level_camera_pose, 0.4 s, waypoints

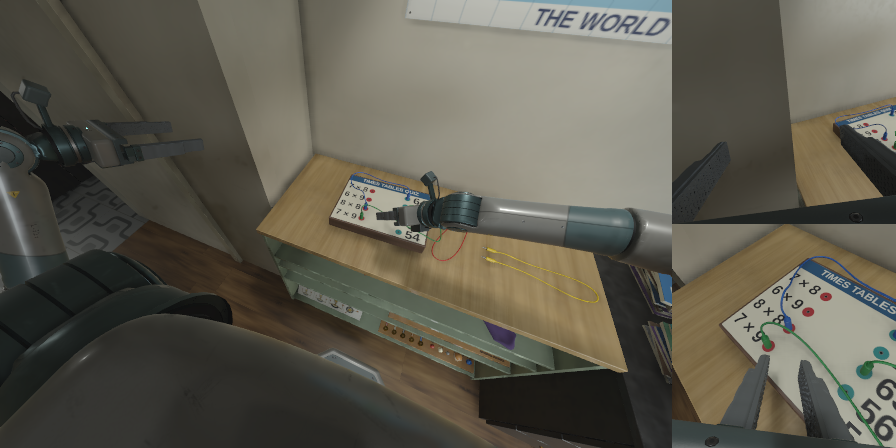R 157 547 444, -40 73 56, 91 24 33, 34. L -366 297 484, 57 36 74, 80 -4 -60, 128. Base. Camera 1471, 0 80 60, 100 0 0
R539637361460573556591524533034 L408574371557536574580496440128 B500500500

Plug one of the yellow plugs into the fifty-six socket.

R564633354456575549582556488034 L408574371557536574580496441128
